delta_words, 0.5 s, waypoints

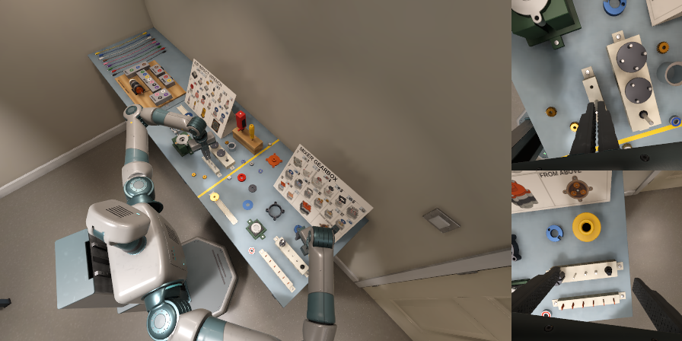R 201 1020 179, 0 100 0, 42 0 -91, 128. L -278 1092 704, 0 100 0, 87 0 50, 5. Base. Camera 1173, -1 87 49, 100 1 0

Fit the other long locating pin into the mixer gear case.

R right 0 L left 62 up 61 away 45 tipaway 0 close 5
